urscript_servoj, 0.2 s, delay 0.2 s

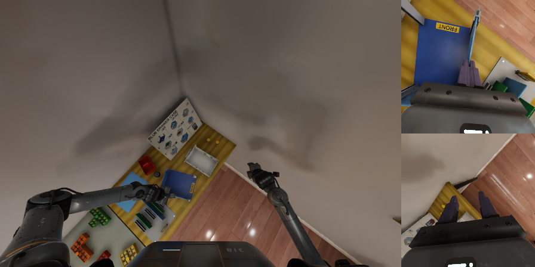R joints -31 26 -7 113 -10 -59 -72, 316 -311 999, 36 -9 -93, -91 -26 -33, 48. L joints 28 49 -103 93 -19 -13 -173, 157 178 886, -11 -42 -90, -97 25 0, 2. Torso joints 739. Base. Head 0 69. Camera 216 0 1846, 36 0 -93, 0 -100 0
servoj([-0.5368, 0.4537, -0.1238, 1.9667, -0.1737, -1.0213, -1.2522]) # right
rq_move(125) # right
servoj([0.4818, 0.8513, -1.7940, 1.6199, -0.3301, -0.2281, -3.0111]) # left
rq_move(248) # left
set_torso([0.739])
set_base([0.000, 0.000, 0.0000])
set_head([0.0000, 1.1983])

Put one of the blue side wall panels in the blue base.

servoj([-0.5363, 0.4536, -0.1239, 1.9653, -0.1739, -1.0200, -1.2524]) # right
servoj([0.4809, 0.8418, -1.7997, 1.6054, -0.3235, -0.2242, -3.0111]) # left
rq_move(212) # left
set_base([0.000, 0.000, -0.0003])
